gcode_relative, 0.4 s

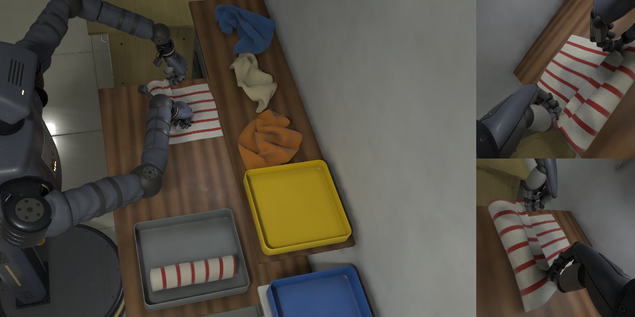R 515 255 926, -5 -3 -100, 81 58 -6, 0, tips 16 43 122, 20 57 125, 5 57 125, -12 53 122, -27 55 109. L 523 450 930, -29 9 -95, -90 29 31, 0, tips 14 -50 119, 21 -56 125, 4 -55 124, -12 -53 122, -27 -55 109. Base. Camera 297 -816 2424, 23 50 -84, 97 -23 12

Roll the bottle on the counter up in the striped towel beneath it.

T1 G91 G1 X10.0 Y0.1 Z-21.3
T2 G91 G1 X9.9 Y0.5 Z-24.2 A0.4 B1.3 C0.0 S0.0
